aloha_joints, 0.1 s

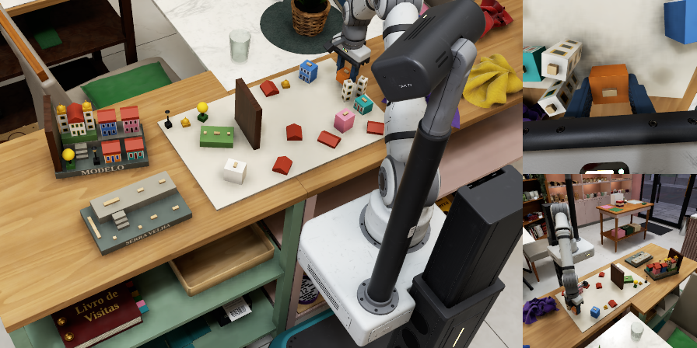R joints 25 47 91 0 42 -125, 600 -247 50, 0 0 -100, 98 18 0, 41. Torso joints 530. Base. Camera -591 812 1437, 54 -36 -76, -50 -86 5
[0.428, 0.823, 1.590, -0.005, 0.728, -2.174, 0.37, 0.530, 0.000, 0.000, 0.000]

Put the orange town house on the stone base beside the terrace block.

[0.415, 0.735, 1.607, -0.005, 0.800, -2.138, 0.28, 0.530, 0.000, 0.000, 0.000]
